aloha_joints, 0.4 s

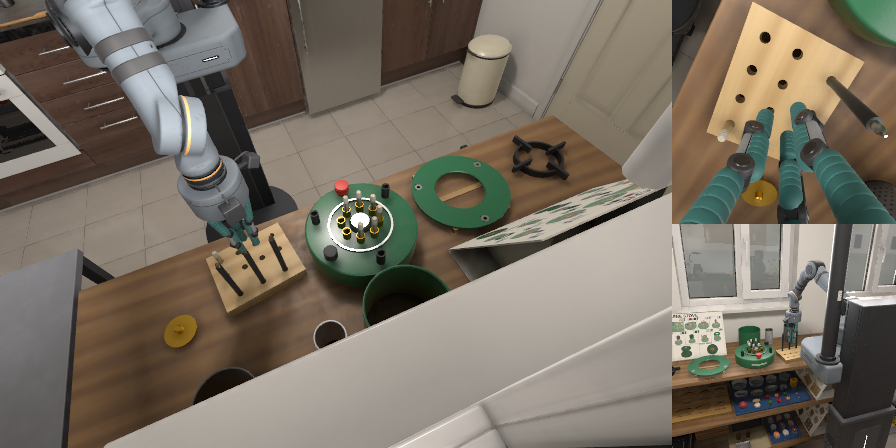R joints 30 -47 51 95 -10 39 20, 584 40 123, 0 0 -100, 23 97 0, 21. Torso joints 822. Base. Camera 1011 122 687, -56 15 -82, 38 92 -9
[0.519, -0.812, 0.891, 1.663, -0.173, 0.677, 0.355, 0.16, 0.822, 0.000, 0.000, 0.000]

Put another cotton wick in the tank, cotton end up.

[0.617, -0.753, 0.935, 1.663, -0.157, 0.628, 0.084, 0.16, 0.822, 0.000, 0.000, 0.000]
